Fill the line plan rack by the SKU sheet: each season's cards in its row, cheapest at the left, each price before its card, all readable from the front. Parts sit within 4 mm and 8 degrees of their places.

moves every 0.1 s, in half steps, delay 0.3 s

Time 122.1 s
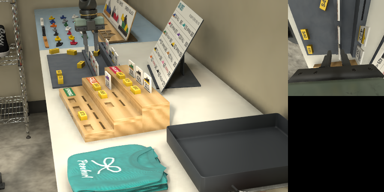C522 R447636704503600492596500530027e386523667

R478504603504502501500
R478506603
R479506604503500500500
R479506604503502500500
R478506603504502501500
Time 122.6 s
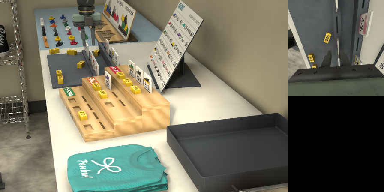C522 R440638736501600494596500528027e387529683

R478506603
R479506601503502500500
R479506598503502500500
R482506590503502500500
R485506577503502500500
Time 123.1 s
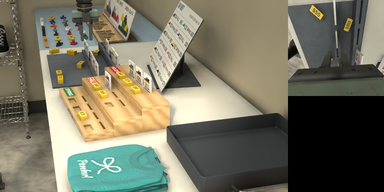C522 R434639762500600497596500527027e386538700

R488504560503502500500
R491502541503500500500
R494500527503500500500
hold
R500500503
